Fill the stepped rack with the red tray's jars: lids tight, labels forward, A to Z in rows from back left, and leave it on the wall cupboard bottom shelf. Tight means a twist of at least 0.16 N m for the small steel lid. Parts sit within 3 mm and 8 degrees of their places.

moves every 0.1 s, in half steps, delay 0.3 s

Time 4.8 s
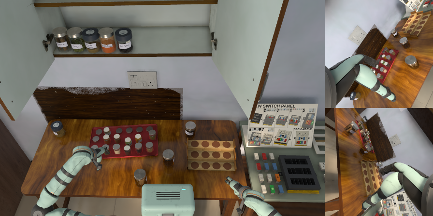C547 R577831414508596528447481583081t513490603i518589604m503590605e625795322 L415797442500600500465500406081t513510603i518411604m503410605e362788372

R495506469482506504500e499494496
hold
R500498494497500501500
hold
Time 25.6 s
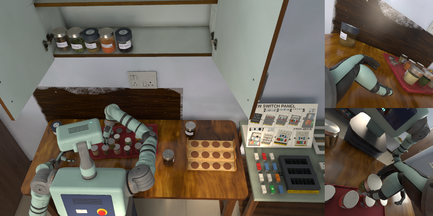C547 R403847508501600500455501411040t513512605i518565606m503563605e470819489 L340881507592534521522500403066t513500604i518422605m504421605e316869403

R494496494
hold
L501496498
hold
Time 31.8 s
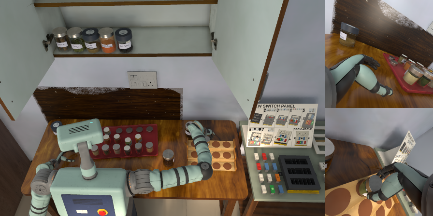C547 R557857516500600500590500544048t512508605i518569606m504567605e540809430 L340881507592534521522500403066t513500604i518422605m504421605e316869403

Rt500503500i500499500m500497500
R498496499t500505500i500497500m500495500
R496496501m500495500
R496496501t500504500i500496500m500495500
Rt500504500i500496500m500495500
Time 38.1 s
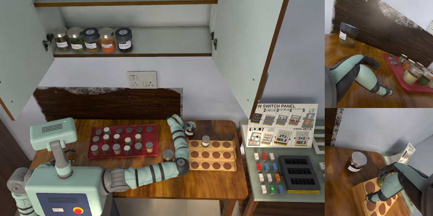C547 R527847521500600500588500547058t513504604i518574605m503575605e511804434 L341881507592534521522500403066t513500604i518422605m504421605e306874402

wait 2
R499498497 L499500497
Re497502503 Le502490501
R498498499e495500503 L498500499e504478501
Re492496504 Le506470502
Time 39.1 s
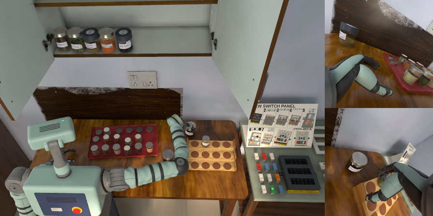C547 R526847521500600500588500547058t513504604i518574605m503575605e510803434 L341882507592534521522500402066t513500604i518422605m504421605e306870402

R499496497e493494502 Le505480504
R498494499
hold
hold
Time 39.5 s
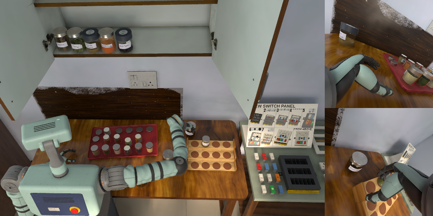C547 R526847521500600500588500547058t513504604i518574605m503575605e508801434 L341881507592534521522500403066t513500604i518422605m504421605e307863402

R499494497
hold
hold
R496494499 L497496497
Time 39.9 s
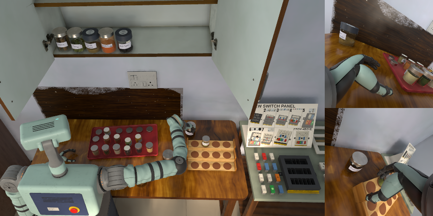C547 R526847521500600500588500547058t513504604i518574605m503575605e508801435 L341882507592534521522500403066t513500604i518422605m504421605e308861402

R494494500 L494496498 B500498500
R490496499 L490496499 B500496500
R488498498 L487496500 B500494500
R484496499 L485498499 B500493500
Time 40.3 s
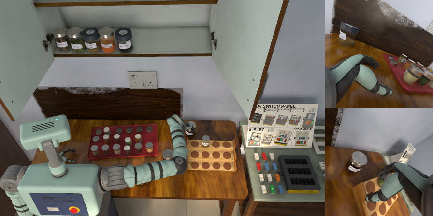C547 R526847521500600500588500547058t513504604i518574605m503575605e508801434 L340881507592534521522500403066t513500604i518422605m504421605e308861402

R481496500 L481498500 B500491500
R477496499 L477498501 B499489500
R475496500 L475496500 B499488500
R471496499 L473496499 B500487499
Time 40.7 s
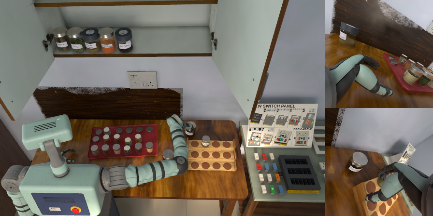C547 R526847521500600500588500547058t513504604i518574605m503575605e510801435 L340881507592534521522500402066t513500604i518422605m504421605e308861402

R468496500 L470498501 B500485499
R470496503 L468498500 B500485500
R470496501 L468496500 B500485500
R466496499 L466496499 B499484500
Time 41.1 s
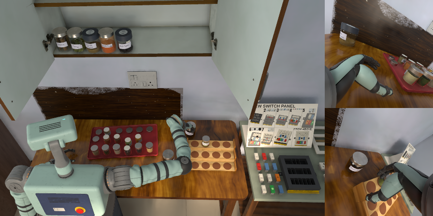C547 R526847521500600500588500547058t513504604i518574605m503575605e515802435 L340881507592534521522500402066t513500604i518422605m504421605e310861403

R466496499 L468496500 B499484500
R468496500 L471498499 B500485500
R470496501 L470498501 B500486500
R470496503 L470498503 B500486500
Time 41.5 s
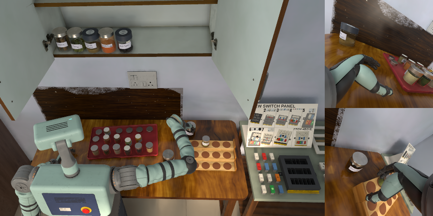C547 R526847521500600500588500547058t513504604i518574605m503575605e521803436 L340881507592534521522500402066t513500604i518422605m504421605e312860403

R473496499 L473498499e494498506 B500487500
R477496499 L477498499 B500489499
R479494499 L479496499 B499490499
R481494500 L482498498 B499492500
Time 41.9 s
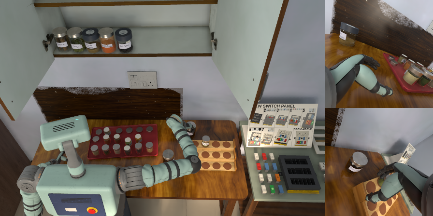C547 R526847521500600500588500547058t513504604i518574605m503575605e527804438 L340881507592534521522500402066t513500604i518422605m504421605e315859404

R484496499 L486498498 B500494500
R488496498 L489498501 B500495500
L494498500
L496498499
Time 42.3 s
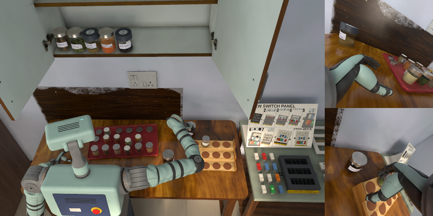C547 R526847521500600500588500547058t513504604i518574605m503575605e530805439 L341881507592534521522500402066t513500604i518422605m504421605e318858404

R497496497
hold
hold
L501496498
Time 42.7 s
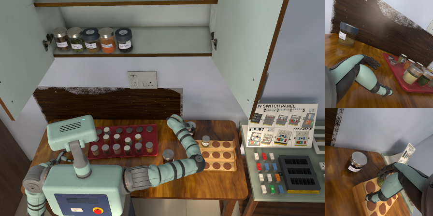C547 R526847521500600500588500547058t513504604i518574605m503575605e531805439 L341881507592534521522500402066t513500604i518422605m504421605e319858404

hold
hold
hold
R499494497 L498496499
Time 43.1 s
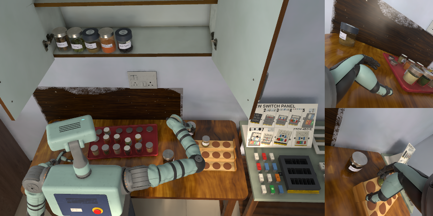C547 R526847521500600500588500547058t513504604i518574605m503575605e531805439 L340881507592534521522500402066t513500604i518422605m504421605e319858404

Re503506503 L498494499e494510500
R499494497e507510504 Le489522496
Re508514507 L501496498e487528496
R500492500e508514507 Le485528495
Re508512507 Le484530497
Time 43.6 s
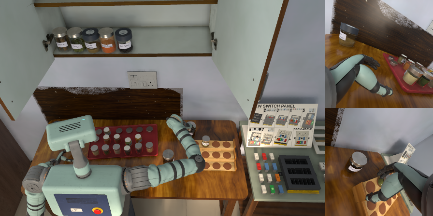C547 R526847521500600500588500547058t513504604i518574605m503575605e531805439 L340881507592534521522500402066t513500604i518422605m504421605e318859404

R499496497e508512507 L499496497e485528499
Re506512506 L499498497e487524500
R501496498 Le491516501
L501498498
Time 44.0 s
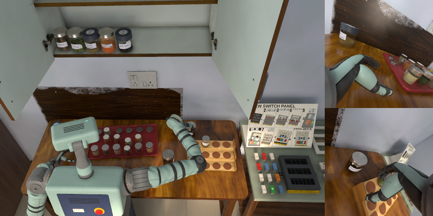C547 R526847521500600500588500547058t513504604i518574605m503575605e534808440 L340881507592535521522500402066t513500604i518422605m504421605e315865403

R499496497
hold
hold
hold
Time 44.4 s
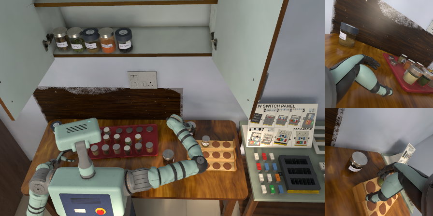C547 R526847521500600500588500547058t513504604i518574605m503575605e535810440 L340881507592534521522500402066t513500604i518422605m504421605e313869402

Re501492503
Re503464503
R498496499e503442503 L498498499
Re501440504
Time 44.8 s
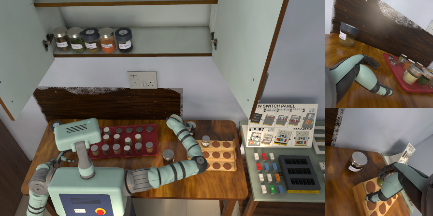C547 R526847521500600500588500547058t513504604i518574605m503575605e535810440 L340881507592534521522500402066t513500604i518422605m504421605e313869402

Re499448502
Re497454503
Re493454508
Re494460506 Le505496504
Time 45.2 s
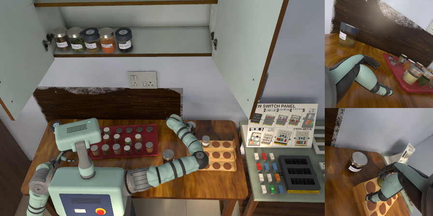C547 R526847521500600500588500547058t513504604i518574605m503575605e535799441 L340881507592534521522500402066t513500604i518422605m504421605e313869402

Re494466506 Le503502503
Re492470506
Re492470506
Re491472508
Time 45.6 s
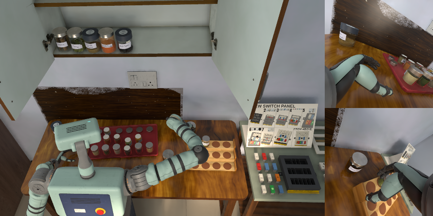C547 R526847521500600500588500547058t513504604i518574605m503575605e534789442 L340881507592534521522500402066t513500604i518422605m504421605e313868402

Re491474508
R499496496
hold
Re496494505
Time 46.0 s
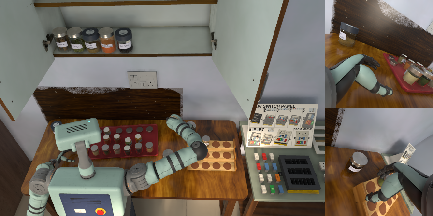C547 R526847521500600500588500547058t513504604i518574605m503575605e533782443 L340881507592534521522500402066t513500604i518422605m504421605e313869402

hold
hold
R480500510500486500500 L510494476
R458502526500468500500 L522492452
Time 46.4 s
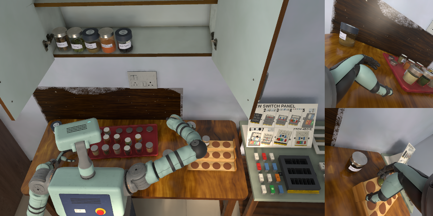C547 R526847521500600500588500547058t513504604i518574605m503575605e532779443 L340881507592534521522500402066t513500604i518422605m504421605e313869402

R432504541500450500500 L538492435
R410506555500434500500 L555492423
R401508564502426501500 L570494428
R396508567502422501500 L583498441
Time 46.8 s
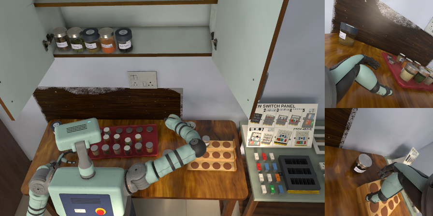C547 R521848524500600500582500557058t513504604i518574605m503575605e531780445 L343881502592534521522500403066t513500604i518422605m504421605e315868397

R393508568502420501500 L592500459e542492463
R391508567502418501500 L597502473e521494480
R391508567501420503500 L596504483e510500495
R394508566501420503500 L588504489e509506505
